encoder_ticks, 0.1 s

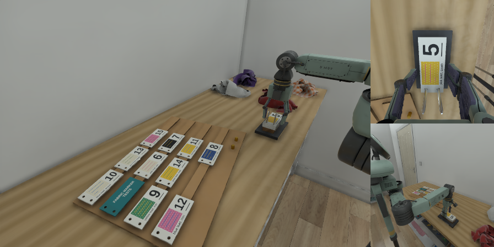R joints 103 99 -85 110 -80 92 93, 541 -345 68, 0 -1 -100, -100 -8 0, 68. Torso joints 619. Base. Camera 296 501 479, 59 -64 -49, -73 -68 0
3220,3177,1080,3297,1135,3090,3104,68,619,0,0,2048

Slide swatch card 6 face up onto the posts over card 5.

3219,3200,1110,3286,1167,3112,3101,68,619,0,0,2048
